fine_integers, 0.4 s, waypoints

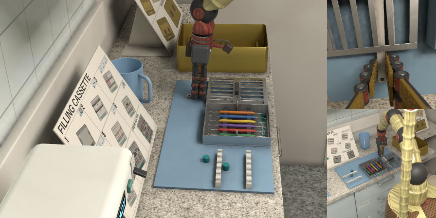R 660 -412 30, 6 -1 -100, 31 95 0, 13. Camera 934 1060 884, -9 -85 -52, -99 13 -4
66036,-41226,2958,4799,30464,-80,1348

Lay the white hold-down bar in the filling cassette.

66921,-41430,3065,4802,30469,-74,726
